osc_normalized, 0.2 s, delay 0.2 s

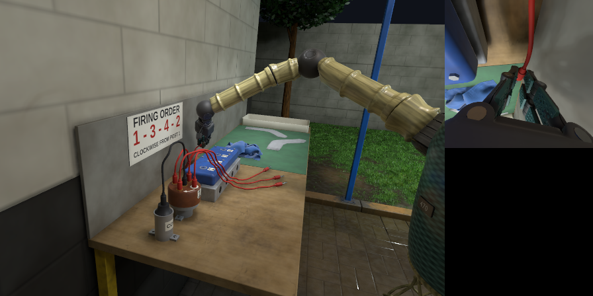R 890 -675 115, 15 -55 -82, 89 -29 36, 15. Camera 597 643 520, 14 -94 -31, -99 -16 5

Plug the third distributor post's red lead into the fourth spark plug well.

[-0.036, 0.028, 0.126, 0.103, -0.203, -0.211, 1.00]
